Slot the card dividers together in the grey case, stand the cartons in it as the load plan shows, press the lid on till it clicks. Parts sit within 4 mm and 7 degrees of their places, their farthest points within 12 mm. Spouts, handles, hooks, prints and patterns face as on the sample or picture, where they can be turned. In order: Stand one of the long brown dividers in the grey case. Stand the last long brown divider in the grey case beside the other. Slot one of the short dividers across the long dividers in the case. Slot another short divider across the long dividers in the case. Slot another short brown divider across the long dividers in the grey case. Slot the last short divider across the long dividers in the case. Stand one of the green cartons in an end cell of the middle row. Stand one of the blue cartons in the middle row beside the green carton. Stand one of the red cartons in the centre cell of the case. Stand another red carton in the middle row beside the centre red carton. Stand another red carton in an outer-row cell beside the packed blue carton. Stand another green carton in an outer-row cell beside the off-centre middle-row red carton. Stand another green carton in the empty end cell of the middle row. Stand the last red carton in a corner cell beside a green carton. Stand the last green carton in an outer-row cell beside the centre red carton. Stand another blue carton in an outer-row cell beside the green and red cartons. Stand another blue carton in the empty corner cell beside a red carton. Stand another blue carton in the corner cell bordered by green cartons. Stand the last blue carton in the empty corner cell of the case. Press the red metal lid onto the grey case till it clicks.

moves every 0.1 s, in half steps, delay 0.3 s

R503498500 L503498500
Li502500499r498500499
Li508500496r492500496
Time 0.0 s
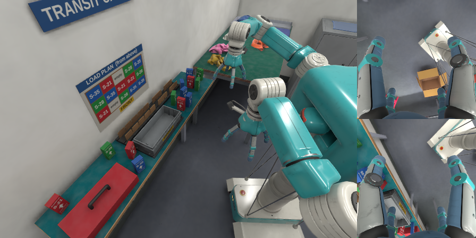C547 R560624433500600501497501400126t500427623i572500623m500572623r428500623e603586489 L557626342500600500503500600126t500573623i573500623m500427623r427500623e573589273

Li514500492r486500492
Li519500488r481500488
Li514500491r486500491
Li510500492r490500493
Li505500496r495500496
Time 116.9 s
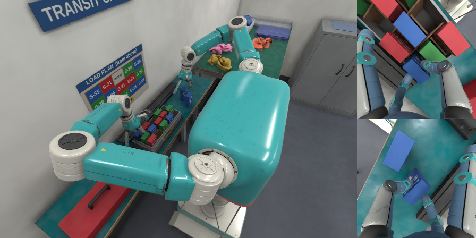C547 R506668470489599487421500562021t500483624i593500611m500517624r406500611e577589496 L449663382514598513588494453025t500520623i586500616m500481624r413500616e437591306

R499388494t500505498i499500501r501500501 L470492411493476503500i507500495r493500495
R486390478498498499500i497500502e498464489 L461498385490468503500i505500495r494500495
R469414457497494498500i495500503e462466488 L458498375490464503500t500501500i504500496
R445452429498490496500i497500502 L455498373490464503500
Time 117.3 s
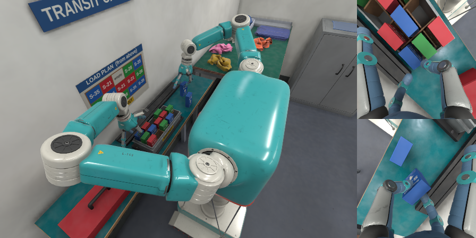C547 R506652470489599487421500562019t500483623i592500612m500516623r409500613e580585495 L445659372511599512593494463025t500519623i592500612m500481623r408500612e438587295

R425480406498488496500i497500502 L455498373489464505500e534488396
R418494394496488495500 L456498371489464505500i501500500r499500499e541490399
R420498395496488495500 L458496372491464506500e547496406
R429498406498488496500 L458498375491464506500e549500412
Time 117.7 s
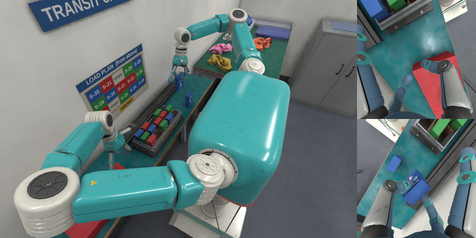C547 R492640452494599484417504555019t500483623i587500615m500516623r409500613e565579492 L434659340505600506600495494026t500520624i595500609m500481623r405500609e443585271

R440502421497490498500 L461498385494466505500e550502425
R459522447498494499500 L472498414495476504500
R477542469498496499500 L484496452496486502500
R491546489 L492496480i500500499
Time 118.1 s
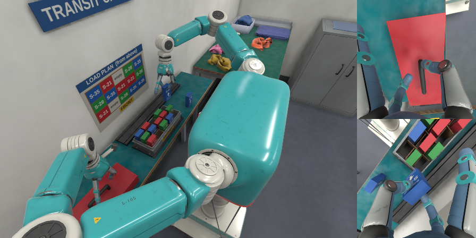C547 R477641433498598482413508548019t500483623i586500616m500516623r409500613e541578483 L425659314500600502598499520026t500520624i596500609m500481623r404500608e454584252

R497540498 L499498494499498502500
R501522498 Li501500499
Li502500498
R503498500 Li502500498
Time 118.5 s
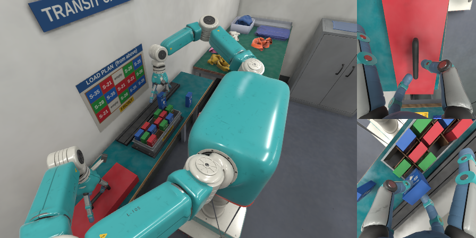C547 R475650430499598481412508547019t500483623i586500616m500516623r409500613e535583481 L423659310500600501597500524026t500520623i594500610m500481623r404500608e457585248

Li503500497
hold
Lt500507503i500500499m500492503r503500503
Lt500524505i493500505m500475505r510500508
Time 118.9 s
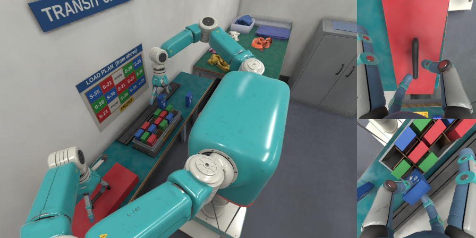C547 R475651430499598481412508547019t500483623i586500616m500516623r409500613e534584481 L423659310499600501597500524026t500520623i593500611m500481623r404500608e457585248

Lt500540502i485500509m500458502r518500512
Lt500540497i483500509m500456497r520500512
Lt500530495i488500505m500469495r515500508
Lt500516496i495500501
hold
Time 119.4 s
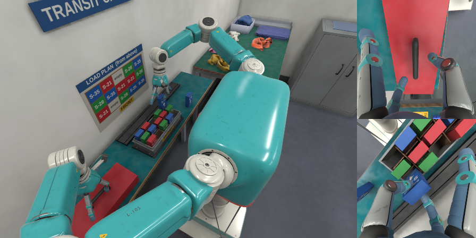C547 R475651430499598481412508547019t500483623i586500616m500516623r409500613e535584481 L423659310499600501597500524086t500551628i581500620m500451628r416500618e457585248

Lm500497499
R502500501 Lt500495500i497500500m500504500r505500500
R502512501500498500500 Lt500488500i488500500m500512500r512500500
R501530498 Lt500488500
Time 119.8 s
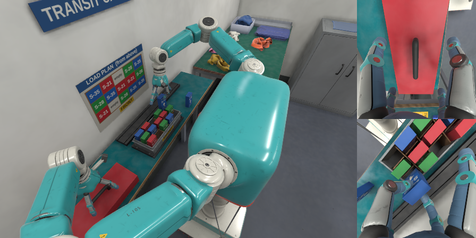C547 R475651430499598481412508547019t500483623i586500616m500516623r409500613e535584481 L423659310499600501597500524126t500573623i572500623m500428623r427500623e457585248

R502550497e488520499 Lt500491499i490500499m500510499r510500499
R502560497e488522499 Lt500494499i490500499m500510499r510500499
R503554500 Lt500495500i489500500m500511500r511500500
R503538500 Lt500495500i488500500m500512500r512500500
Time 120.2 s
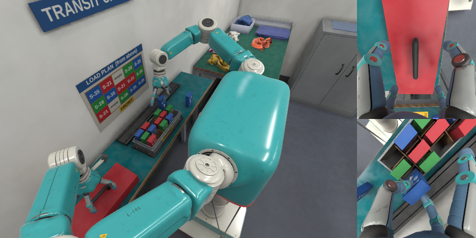C547 R475656430499598481412508546019t500483623i586500616m500516623r409500613e533587481 L423659310499600501597500524108t500561624i561500624m500439624r439500624e457585248

R501518498 Lt500494500i488500500m500512500r512500500
Lt500492500i488500500m500512500r512500500
Lt500492500i488500500m500512500r512500500
Lt500491500i488500500m500512500r512500500
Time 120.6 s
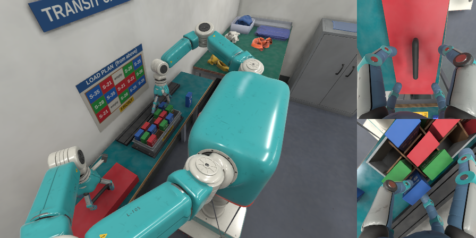C547 R476667430499598481412509546019t500483623i586500616m500516623r409500613e531591481 L423659310499600501597500524088t500554623i548500623m500452623r452500623e457585248

Lt500492500i488500500m500512500r512500500
Lt500488500i488500500m500512500r512500500
Lt500488500i495500500m500505500r505500500
Lt500488500i495500500m500505500r505500500
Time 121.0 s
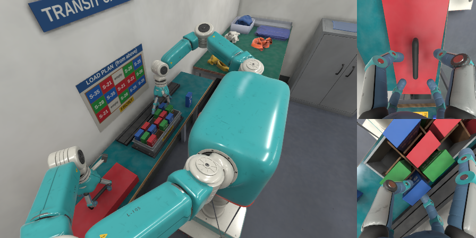C547 R476667430499598481412508546019t500483623i586500616m500516623r409500613e531591481 L423659310499600501597500524061t500542623i532500623m500468623r467500623e457585248

Lt500493500i498500500m500502500r502500500
Lt500498499i492500498m500508498r508500498
Lt500496500i498500500m500501500r502500500
Rt500504499m500495499 Lt500497499i497500499m500503499r503500499
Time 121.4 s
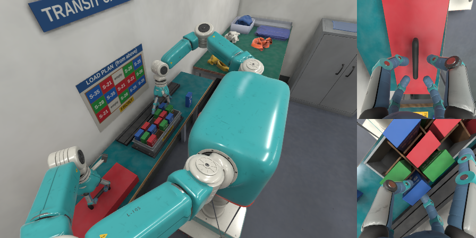C547 R476667430499598481412508546019t500483623i586500616m500516623r409500613e531591481 L423659310499600501597500524042t500530623i526500623m500474623r474500623e457585248

Rt500501500m500498500 Lt500498501i502500501m500498501r499500501
Rt500499500m500501500 Lt500499500i498500500m500502500r502500500
Rt500498499m500502499 Lt500498500i496500499m500504499r504500499
Rt500497499m500503499 Lt500498500i501500500m500499500r499500500
R501490498
R503480500i501500500m500503500
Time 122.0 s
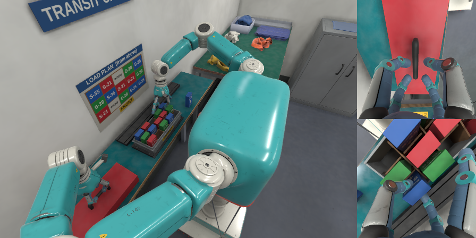C547 R476667430499598481412508546022t500482624i586500616m500517624r409500613e531591481 L423659310499600501597500524034t500526623i522500623m500478623r478500623e457585248

R503458500
R508444503i504500497m500501500r497500498
R532458517502498501500i504500496r496500497
R558482536500496503500i507500494
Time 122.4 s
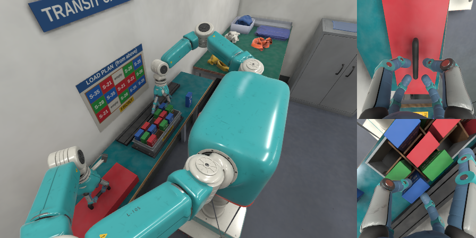C547 R476665430499598481412508546027t500480623i588500616m500520623r409500613e532589481 L423659310499600501597500524033t500524623i523500623m500477623r477500623e457585248

R583494553502496504500i508500493r497500497
R598498562504496505500i507500494r498500498e608488544
R604498564504496505500r498500498e622488539
R602498564501496506500i502500498e627494528
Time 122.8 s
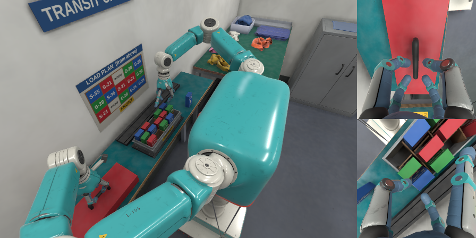C547 R487658438497598482411506545028t500480623i591500613m500521623r406500610e545586488 L423659310499600501597500524033t500524623i523500623m500477623r477500623e457585248

R590502556502498504500i502500498
R572506543503498502500
R542514527i502500498
R516522511i504500496
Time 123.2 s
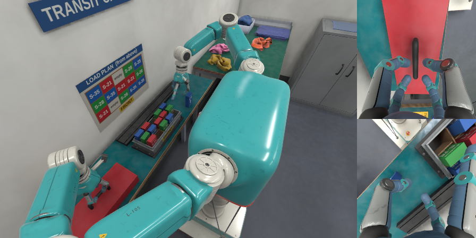C547 R506658450494598483410501543028t500480623i593500612m500521623r404500609e572584494 L424659310499600501597500524033t500524623i523500623m500477623r477500623e457585248

R503516502
hold
hold
hold
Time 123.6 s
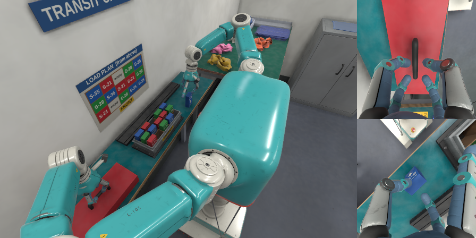C547 R514661455493599484409500542028t500480623i592500612m500521623r404500608e579586495 L424659310499600501597500524033t500524623i523500623m500477623r477500623e457585248

R501508498t500497501m500503500
R501520498
R501526498t500498500
R500524500m500501500
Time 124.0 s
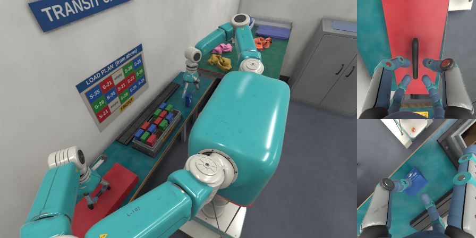C547 R514663455493599484409500542029t500479623i592500612m500521623r404500608e578586495 L424659310499600501597500524033t500524623i523500623m500477623r477500623e457585248

R500514500
hold
hold
hold
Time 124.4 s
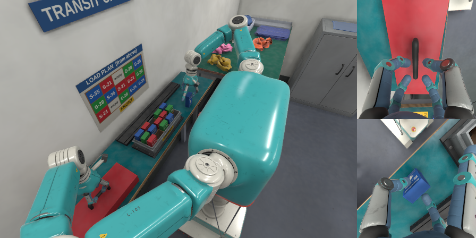C547 R514668455493599484409501542033t500477623i592500612m500523623r404500608e577588496 L423659310499600501597500524033t500524623i523500623m500477623r477500623e457585248

Rt500504500m500495500
hold
Rt500504500m500495500
Rt500504500m500494500
Rt500504500m500495500
R502496501t500504500m500494500
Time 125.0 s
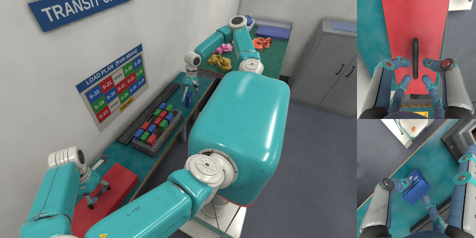C547 R514668455493599484409501542026t500480623i592500612m500520623r404500608e577588496 L423659310499600501597500524033t500524623i523500623m500477623r477500623e457585248

R503484500t500502499i504500497m500495498r501500501
R501464498t500503498i502500499m500494496r504500504
R501424496t500506498i499500500m500492496r505500504
R496392488i498500502r505500504
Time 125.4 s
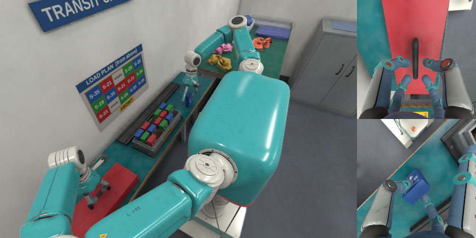C547 R514667455493599484409501542020t500483624i593500612m500517624r404500608e577588496 L423659310499600501597500524033t500524623i523500623m500477623r477500623e457585248

R482390460500502503500m500493498e488458486
R463408430501502506500r504500503e449452482
R449446403504502505500 L498498499
R442478391504504505500i499500500r504500503
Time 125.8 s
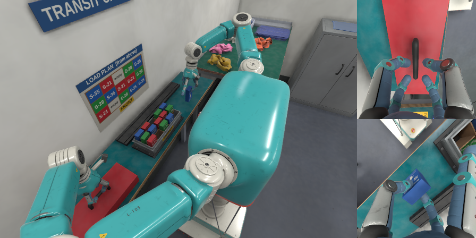C547 R512647451492599485410499543019t500484624i591500613m500516624r409500613e579581493 L424659310499600501597501524033t500524623i523500623m500477623r477500623e457585248

R445494398503504507500
R453502413501504506500
R468522438499504504500e429494469
R481542465500502503500
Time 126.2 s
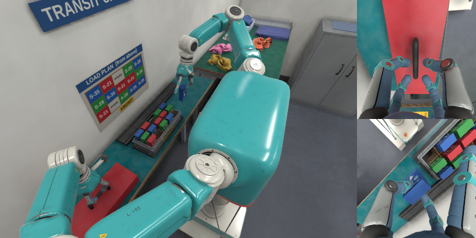C547 R501640432488599487410495544019t500484624i590500614m500516624r413500616e556574487 L423659310499600501597500524033t500524623i523500623m500477623r477500623e457585248

R493546485
R501540496
R503524500
hold
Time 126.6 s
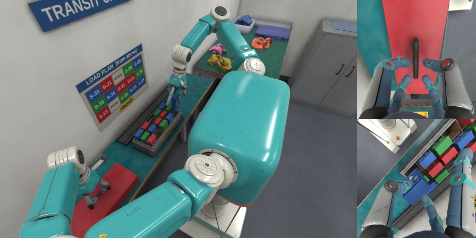C547 R495648420486598488412493546019t500484624i586500617m500516624r414500616e544575483 L423659310499600501597500524033t500524623i523500623m500477623r477500623e457585248

hold
hold
R500512500
R498530499500502503500
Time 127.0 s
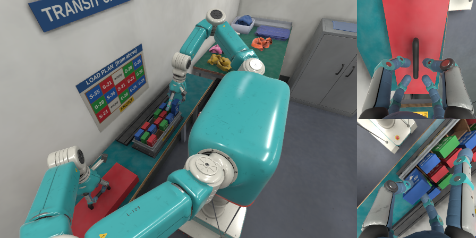C547 R495651420486598488411493546019t500484624i586500617m500516624r414500616e543577483 L423659310499600501597500524033t500524623i523500623m500477623r477500623e457585248

R498548499
R500558500
R500552500
R500538500e485518497
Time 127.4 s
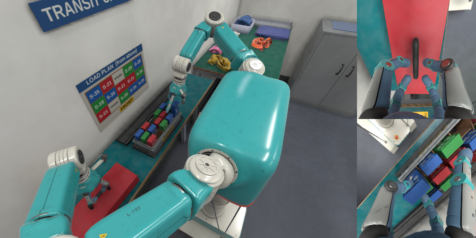C547 R494660420485598488412492547019t500484624i586500617m500516624r414500616e540580483 L423659310499600501597500524033t500524623i523500623m500477623r477500623e457585248

R500518500
hold
hold
hold
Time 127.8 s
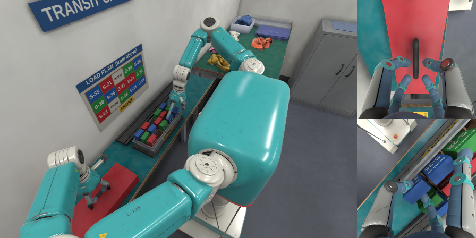C547 R494666420484598488412491547019t500484624i586500617m500516624r414500616e537585483 L423659310499600501597500524033t500524623i523500623m500477623r477500623e457585248

Rt500503499i502500498m500496499 L498506499
Rt500501500i501500500m500500501 L497516498
Rt500498500m500501500 L498522499
R500496500t500497500m500503500 L500522500
R500488500t500496499m500504499 L502522501500502500500
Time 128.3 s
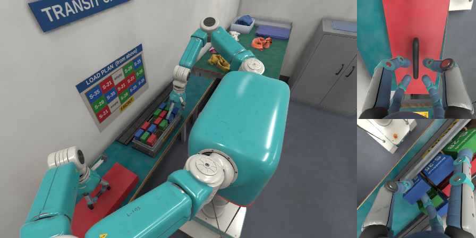C547 R494666420484598488412491547020t500483624i585500617m500517625r414500616e537585483 L423661310499600501597501524033t500524623i523500623m500477623r477500623e457585249

R501470498 L502518501
R503436502t500499500i501500499m500503500r499500499 L501510498
R508412513501500498500i505500496m500501500r495500496
R519424545503500495500t500501500i507500494m500500499r493500494
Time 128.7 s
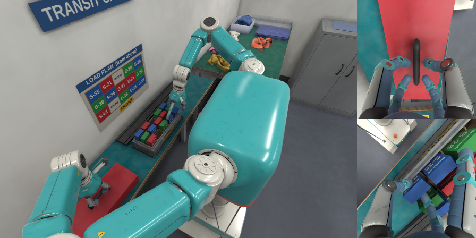C547 R494664420484598488412492547027t500479623i587500616m500520624r414500616e538583483 L423666310499600501597500524033t500524623i523500623m500477623r477500623e455587250

R533452579505500493500i507500494m500499499r492500494e581482527
R540478604506500492500i505500496e594496534
R543492616507500490500i504500497r497500497e596510531
R547498621508500489500r499500499e593516524
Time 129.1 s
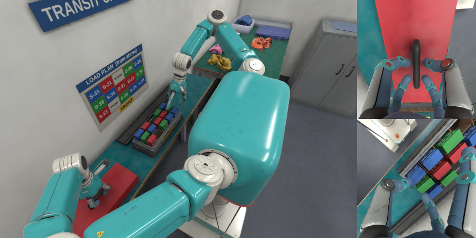C547 R497650427487599490412493547027t500479624i591500612m500520624r409500612e552576487 L423666309499600501597500524033t500524623i523500623m500477623r477500623e455587250

R547498621508500489500e586514516
R545498617508500489500t500501500e576510510
R542498608509500491500
R531498578507500493500
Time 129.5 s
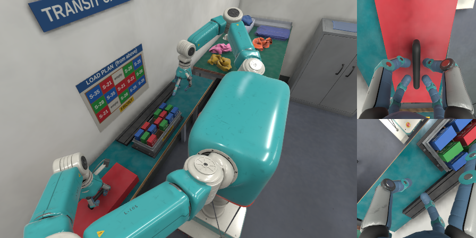C547 R507648456495600496411497546027t500480624i596500608m500520623r404500609e573579492 L423666310499600501597500524033t500524623i523500623m500477623r477500623e455587250

R518498544
R506498519
hold
hold
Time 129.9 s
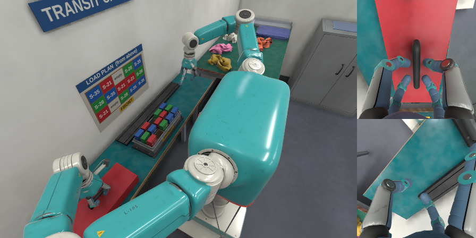C547 R514648474500600500411500546026t500481624i596500608m500520623r404500608e583581493 L423666310499600501597500524033t500524623i523500623m500477623r477500623e455587250

hold
hold
hold
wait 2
Lt500495500i496500500m500504500r504500500
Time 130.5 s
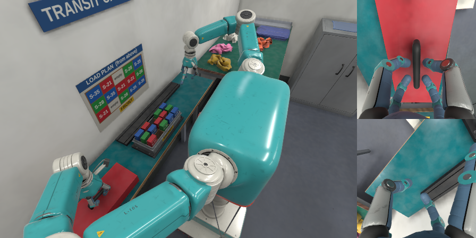C547 R514649475500600500411500546026t500481624i596500608m500520623r404500609e583581493 L423666310499600501597500524033t500524623i523500623m500477623r477500623e455587250

hold
Lt500495500i495500500m500504500r505500500
Lt500495500i495500500m500505500r505500500
R501498498 Lt500495500i495500500r505500500
Lt500497500i495500500m500505500r505500500
Li499500499m500501499r501500499
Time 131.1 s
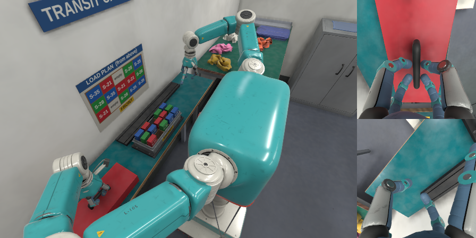C547 R514649475500600500411500546026t500481624i596500608m500520623r404500609e583581493 L423666310499600501597500524023t500518623i518500623m500481623r482500623e455587250

Lt500487493i482500490m500518490r518500490
Lt500476484i468500476m500532477r532500476
L501496498t500470476i461500465m500538466r538500465
L501484498t500472478i463500467m500536468r536500468
L502466501t500479486i468500474m500532475r531500475
L502426504t500480487i468500475m500531476r531500476
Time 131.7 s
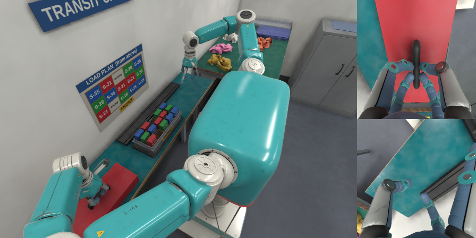C547 R514649475500600500411500546026t500481624i596500608m500520623r404500609e583581493 L423666310499600501597500524012t500512621i514500622m500486621r487500621e455587250

L508390510t500481487i469500476m500530477r530500477
L522386538t500480487i468500475m500531476r531500476
L541408570500498500500t500478484i465500470m500534471r534500471e486464537
L554446597502498501500t500475481i463500465m500536467r536500467e470466560
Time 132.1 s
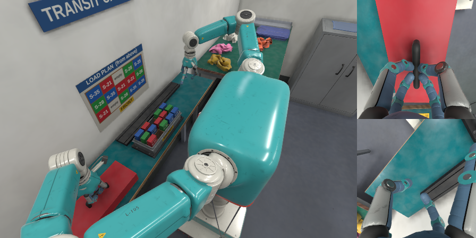C547 R514649475500600500411500546026t500481624i596500608m500520623r404500609e583581493 L423652311499600501597500523012t500512621i514500622m500486622r487500621e458584248

L561478611502498501500e460474575
L566494615502498501500e457478589
L565496616502498501500t500476482i463500466e462478600
L565494616502498501500e467478609
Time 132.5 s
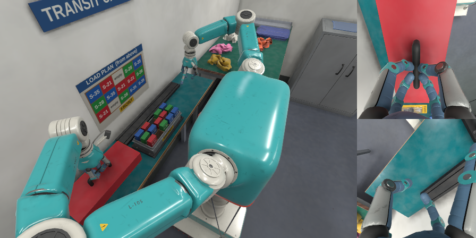C547 R514649475500600500411500546026t500481624i596500608m500520623r404500609e583581493 L434639330499600502597501525012t500512621i514500622m500486621r487500621e452577260

L566496615503498500500e476480615
L566496615504498501500e487482620
L566496615e497486623
L565496616503498502500e508490625
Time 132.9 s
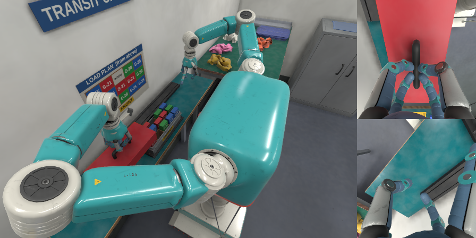C547 R514649475500600500411500546026t500481624i596500608m500520623r404500609e583581493 L448639356498600502597501526012t500512621i514500622m500486621r487500621e445572284

L566496615e518494625
L566494612502498501500e527498619
L560496603503498500500e533502609
L543496574
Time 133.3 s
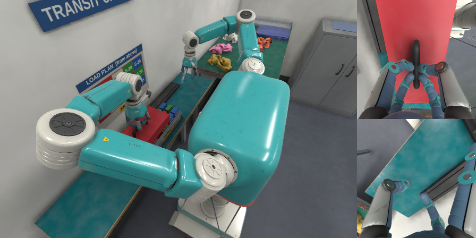C547 R514649475500600500411500546026t500481624i596500608m500520623r404500609e583581493 L460639379497600504596502528012t500512621i514500622m500486621r487500621e446570312

R501496498 L526496543t500476483i463499465r536499467
L510496517502500501500
hold
hold
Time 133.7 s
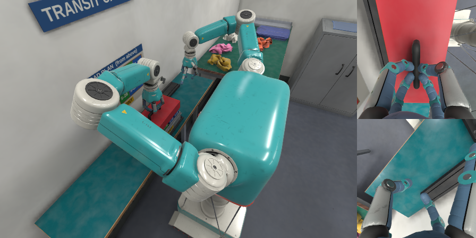C547 R514649475500600500411500546026t500481624i596500608m500520623r404500609e583581493 L472639399497600505596501529012t500512621i514500622m500486621r487500621e452570329

L501496498
L503496500502500501500
L503504500504500501500
L503512500504500501500
L501522498
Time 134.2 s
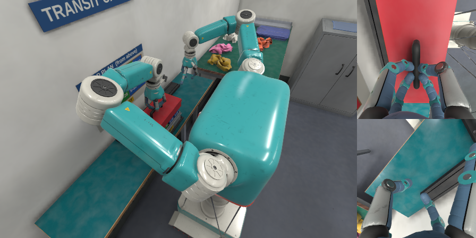C547 R514648475500600500411500546026t500481624i596500608m500520623r404500609e583581493 L472639400497600505596502529012t500512621i514500622m500486621r487500621e452570330

L501530498
L501530498t500477483i463499464m501537466r536499467
L501524498
L503516500i462499464m501537466r536499467
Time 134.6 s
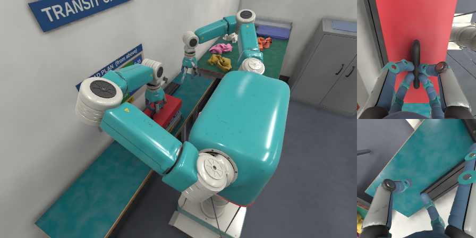C547 R514648475500600500411500546026t500481624i596500608m500520623r404500609e583581493 L472644400496600507596502529012t500512621i514500622m500486621r487500621e451573330

L502510501t500477484i462499464m501537466r536499467
L498504503i462499464m501537466r536499467
L497502505500500497500i462499464m501537466r536499467
L497502505498500496500i462499464m501537466r536499467
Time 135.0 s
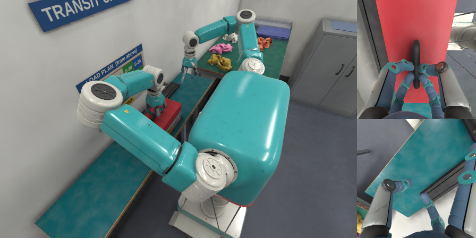C547 R514648475500600500411500546026t500481624i596500608m500520623r404500609e583581493 L472649400496600507596502529012t500512621i514500622m500486622r487500621e450575331

L498502503496500495500i462499464m501537466r536499467
L500502503i462499464m501537466r536499467
L500504503498500499500i462499464m501537466r536498467
L502504501498500499500i462499464m501537466r536498467
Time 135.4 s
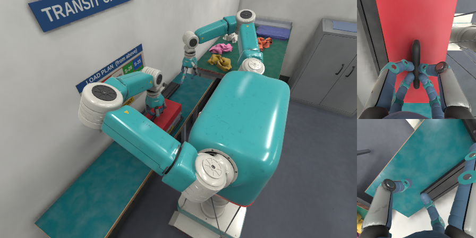C547 R514648475500600500411500546026t500481624i596500608m500520623r404500609e583581493 L471651401499600505596499529012t500512621i514500622m500486622r487500621e450577332

L503504500497500500500i462498463m501537466r536498466
L501504498i462498463m501537466r536498467
L501502498499500502500i462498464m501537466r536498467
Li462498464m501537466r536498467
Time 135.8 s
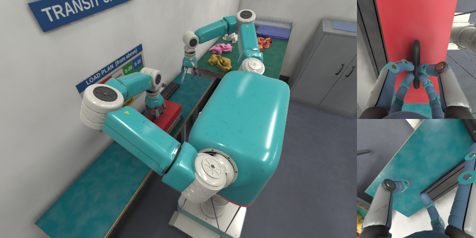C547 R514648475500600500411500546026t500481624i596500608m500520623r404500609e583581493 L471652402500600504596499529012t500512621i514500622m500486622r487500621e450579334

Li462498464m501537466r536498467
Lt500477485i462498463m501537466r536498467
Li462498463m501537466r536498467
Li462498463m501537466r536498467
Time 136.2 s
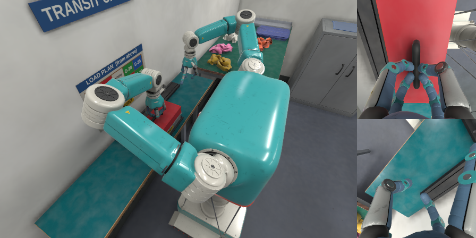C547 R514648475500600500411500546026t500481624i596500608m500520623r404500609e583581493 L471654402499600503596500528012t500512621i514500622m500486622r487500621e450579334

L502502501i462498463m501537466r536498467
L502506501i462498463m501537466r536498467
L501510498i462498463m501537466r536498467
L500516500t500478485i462498463m501537466r536498467
L500520500498500499500i462498463m501537466r536498467
L500524500t500475480i463500466m500536467
L500530500
L500534500
